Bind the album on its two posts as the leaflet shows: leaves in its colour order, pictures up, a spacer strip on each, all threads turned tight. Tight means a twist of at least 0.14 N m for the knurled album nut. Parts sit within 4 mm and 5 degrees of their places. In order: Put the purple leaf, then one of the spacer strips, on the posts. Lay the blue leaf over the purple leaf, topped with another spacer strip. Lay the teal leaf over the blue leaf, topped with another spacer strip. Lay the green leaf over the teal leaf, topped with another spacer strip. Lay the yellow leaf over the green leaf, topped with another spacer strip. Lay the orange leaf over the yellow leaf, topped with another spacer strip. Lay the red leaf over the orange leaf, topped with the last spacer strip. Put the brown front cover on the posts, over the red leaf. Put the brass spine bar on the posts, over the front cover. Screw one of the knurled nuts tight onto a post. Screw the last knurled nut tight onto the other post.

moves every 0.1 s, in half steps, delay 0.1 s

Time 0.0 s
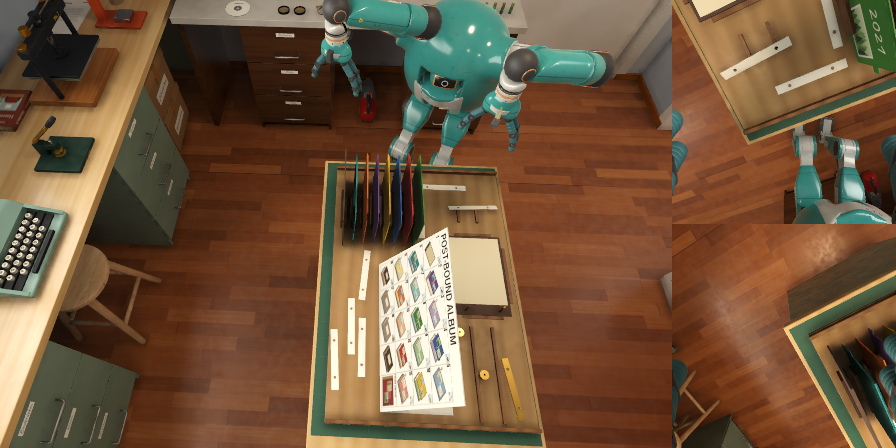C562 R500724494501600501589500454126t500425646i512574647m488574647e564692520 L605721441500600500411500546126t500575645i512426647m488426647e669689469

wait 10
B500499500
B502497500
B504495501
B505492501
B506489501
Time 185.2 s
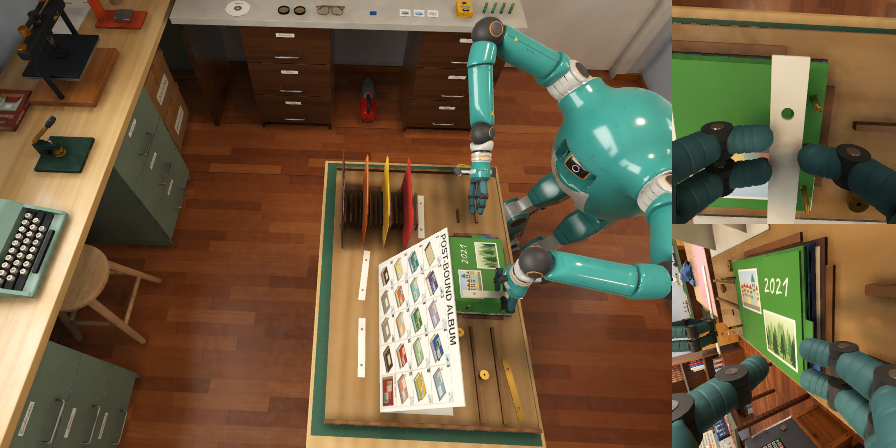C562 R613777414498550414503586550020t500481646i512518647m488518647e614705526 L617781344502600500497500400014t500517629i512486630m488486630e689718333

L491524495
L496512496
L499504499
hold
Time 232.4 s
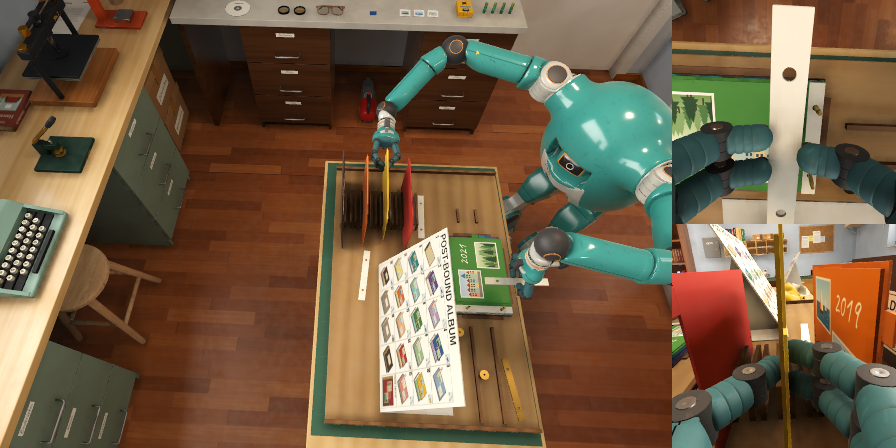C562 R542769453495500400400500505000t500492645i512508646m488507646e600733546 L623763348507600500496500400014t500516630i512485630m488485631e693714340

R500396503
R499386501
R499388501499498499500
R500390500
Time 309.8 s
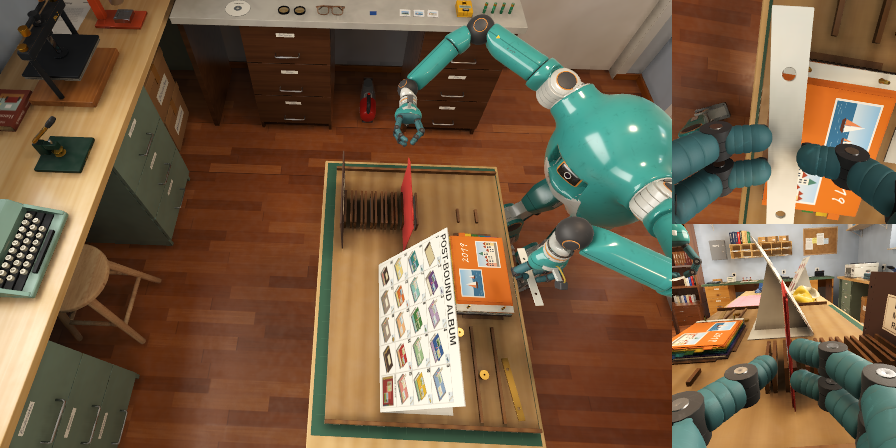C562 R561766473495500400400500505008t500487646i512512647m488511646e621727560 L628755349501600495402500481014t500516629i512485630m488485631e696706325

L493514499499436499500
L492512500500436500500
L493512499500436500500
L493512499499434499500
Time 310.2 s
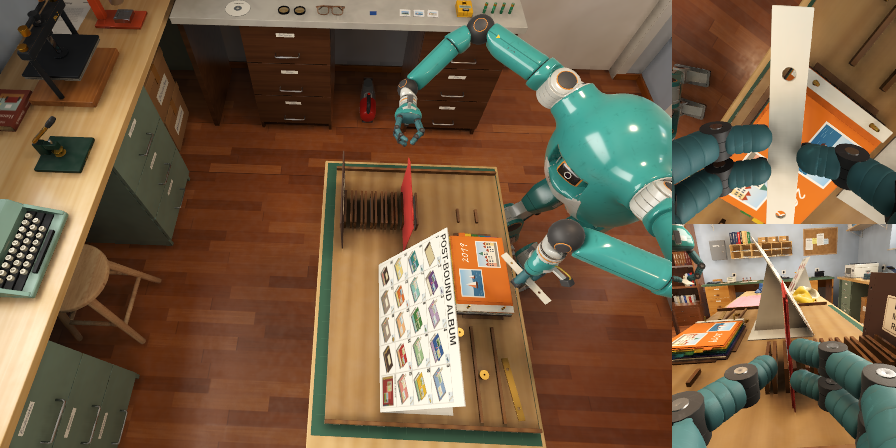C562 R561766473495500400400500505008t500487646i512512647m488511646e620727560 L626758348504600496422501438014t500516629i512485630m488485631e694706325

L492512500499436499500
L493512502499438499500e492494506
L494512500500440500500
L494510500500444500500
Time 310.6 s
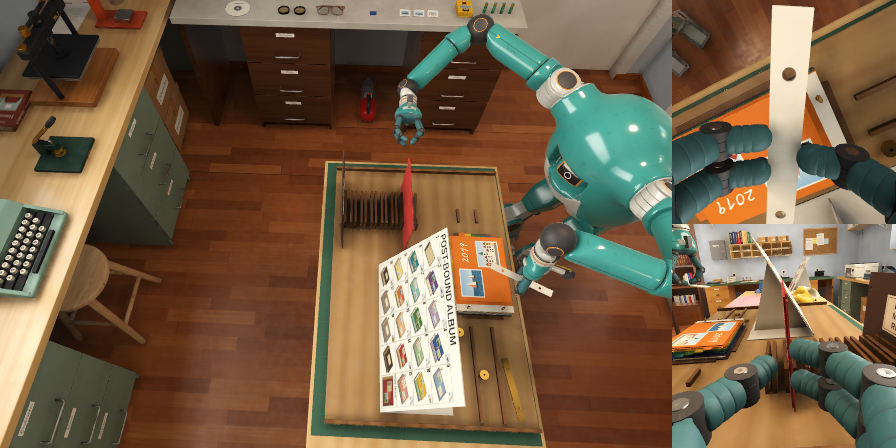C562 R561766473495500400400500505008t500487646i512512647m488511646e620727560 L625760349506600498458500409014t500516629i512485630m488485631e692705326

L496510499500452500500
L494506500500460500500
L494504500500468500500
L497504500499478499500
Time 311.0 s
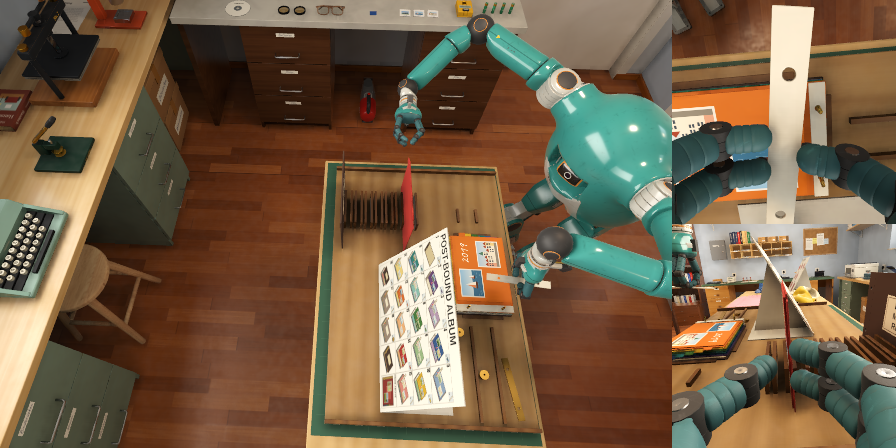C562 R561766472495500400400500505008t500487646i512512647m488511646e620727560 L624762349507600500488500401014t500516629i512485630m488485631e691705326

L500504500500484500500
L500502500500492500500
hold
Lt500497498i500502500
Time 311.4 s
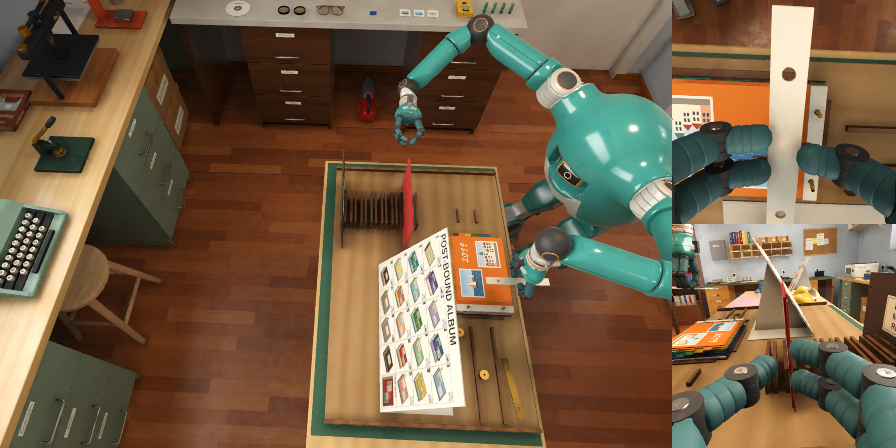C562 R561766472495500400400500505008t500487646i512512647m488511646e620727560 L624763349507600500495500400014t500516629i512485630m488485631e691705327

hold
R500504494
R496514477
R494528456
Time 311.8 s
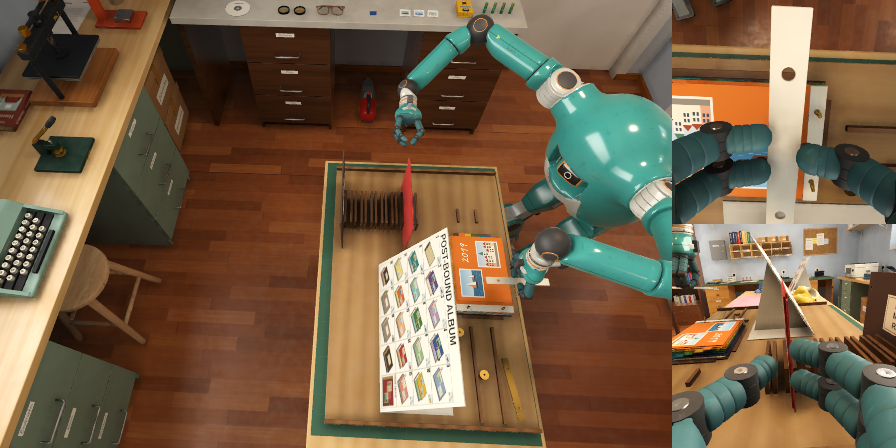C562 R561767471495500400400500505008t500487646i512512647m488511646e619727559 L624763349507600500495500400014t500516629i512485631m488485631e691705327

R494538439
R492542435
R494538439
R495528449
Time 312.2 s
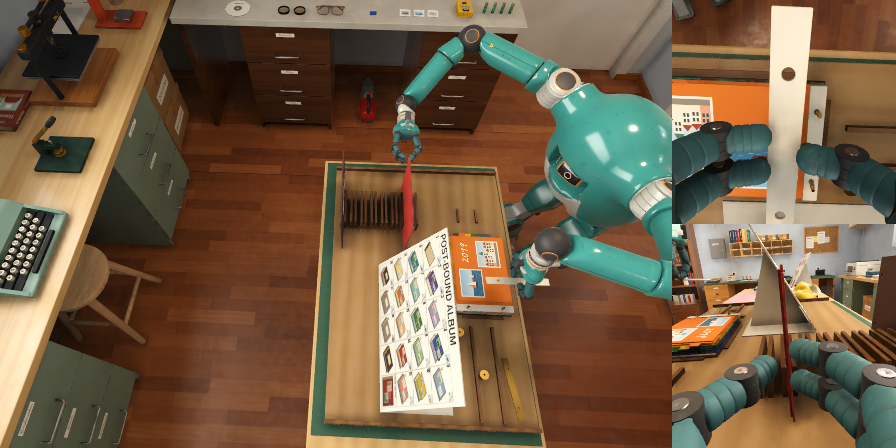C562 R559776457496500400400500504008t500487646i512512647m488511646e612732551 L624763349507600500495500400014t500516629i512485631m488485631e691705327

R496516463
R498508473
R498502476
R499500477
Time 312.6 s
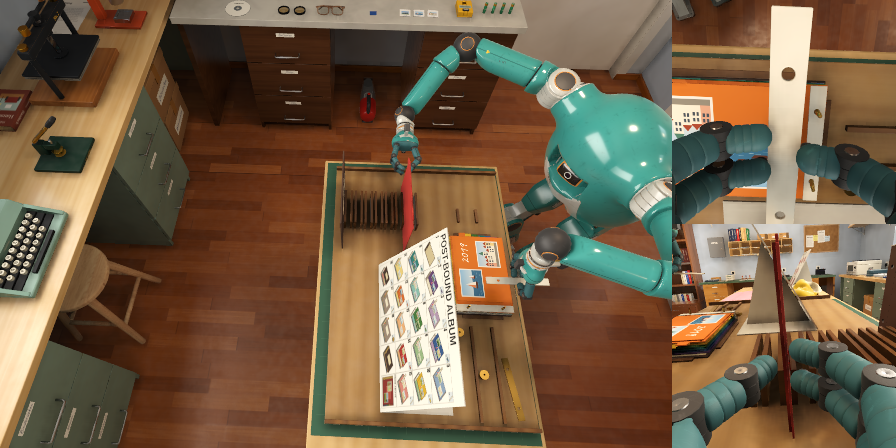C562 R559778451495500400400500505008t500487646i512512647m488511646e610735547 L624763349507600500495500400014t500516629i512485631m488485631e691705327

R499500477
R499500477e489498482
R498500476
R499500480
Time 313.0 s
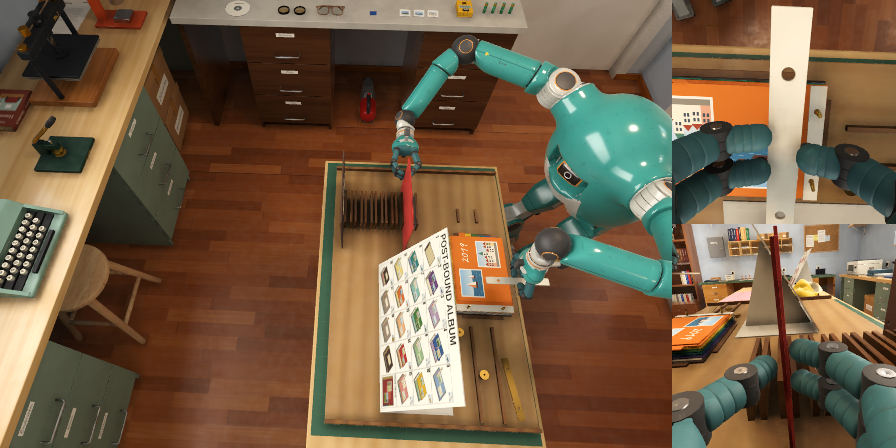C562 R558778446495500400400500505008t500487646i512512647m488512646e608735544 L624762349507600500495500400014t500516629i512485631m488485631e691705327

R501500487
hold
hold
Rt500505500i500495500m500496500
hold
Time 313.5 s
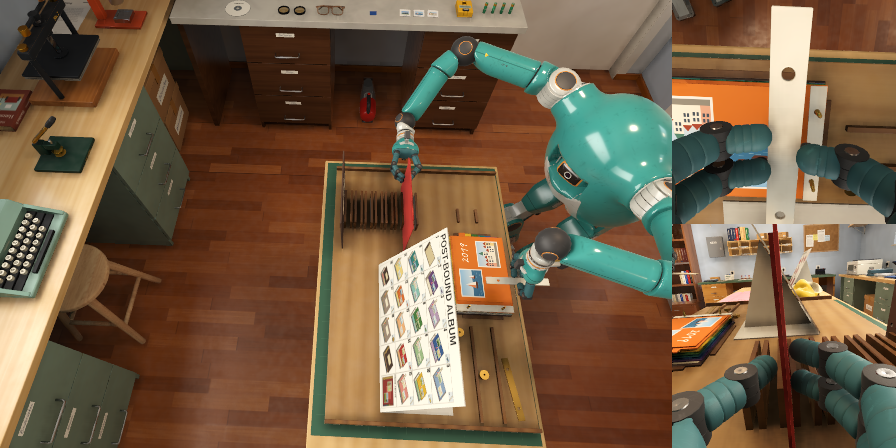C562 R558778444495500400400500505008t500487646i512512647m488512646e607735543 L624763349507600500495500400014t500516629i512485631m488485631e691705327

Rt500505500i500495500m500496500
Rt500502500i500499500m500499500
Rt500511495i500491496m500492497
R500500500t500520489i500484492m500485493
Rt500525484i500480489m500480489
Rt500524485m500481490
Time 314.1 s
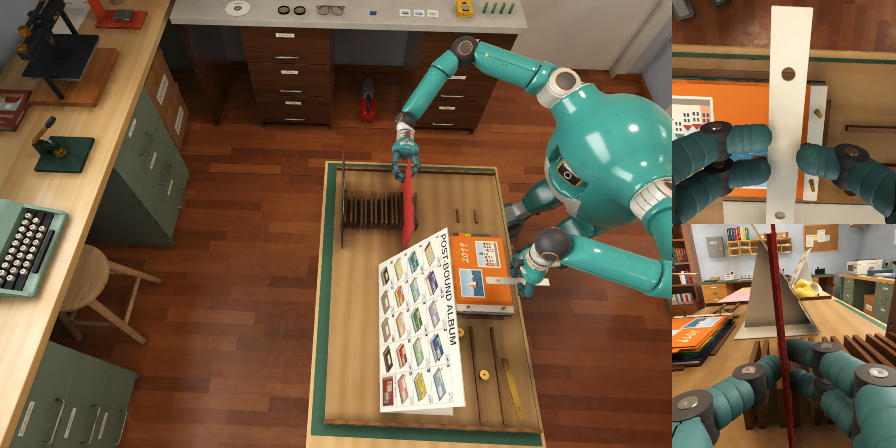C562 R558778444495500400400500505000t500493645i512508646m488508646e607735543 L624763349507600500495500400014t500516629i512485631m488485631e691705327

Ri500480490m500480490
Lt500497499i500503499m500504498
hold
R500498506
R501488520500498500500
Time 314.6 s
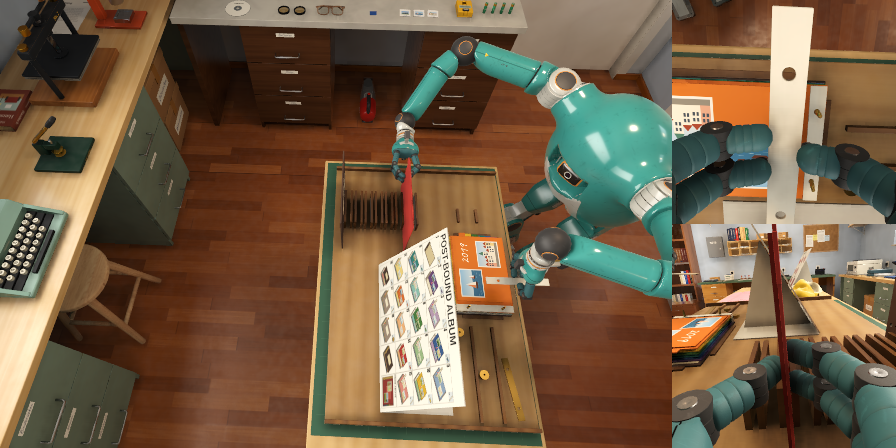C562 R558778445495500400400500505000t500493645i512508646m488508646e608735543 L624763349507600500495500400014t500516630i512485631m488485631e691705327

R502474530
R502456524
R501438514
R502424507
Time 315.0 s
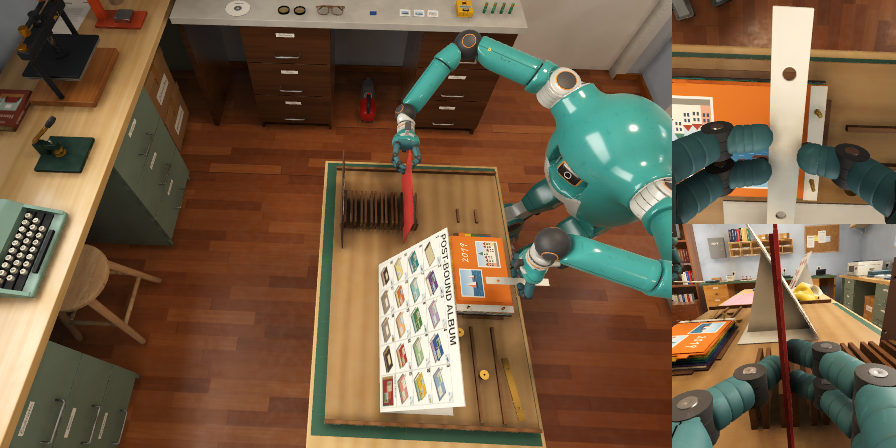C562 R558769449496500400400500504000t500493645i512508646m488508646e611730548 L624763349507600500495500400014t500516630i512485631m488485631e691705327

R509422503499500499500
R525436496497500492500
R546454491497498483500
R572466485498498470500
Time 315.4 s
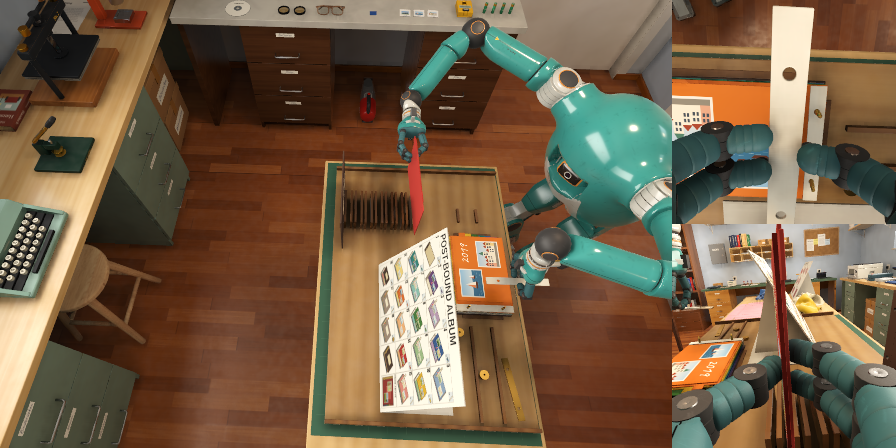C562 R564755449496500400400506504000t500493645i512508647m488508646e616723554 L624763349507600500495500400014t500516630i512485631m488485631e691705327

R586474481499500460500
R583486484497500453500i500479489
R569496488495500446500
R555504491497500445500e515490511
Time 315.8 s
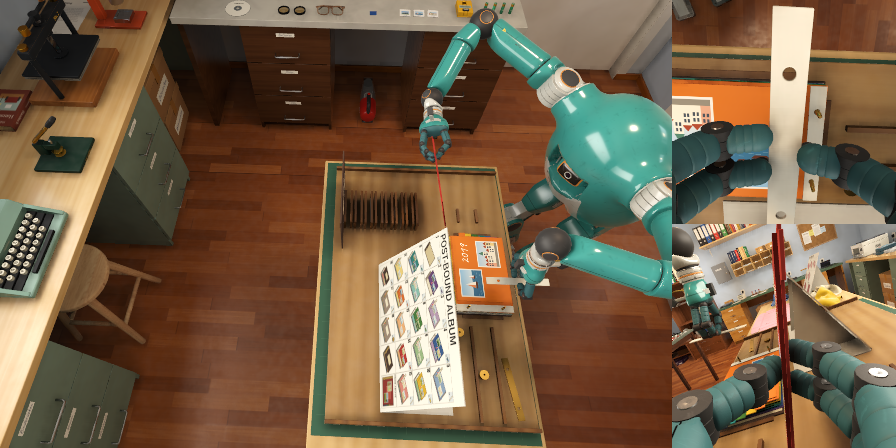C562 R581752446496500400408539504000t500493645i512508647m488508646e622721560 L624763349507600500495500400014t500516630i512485631m488485631e691705327

R548506493498498446500
R545508493497498448500
R545512493497500448500
R545516490495500446500
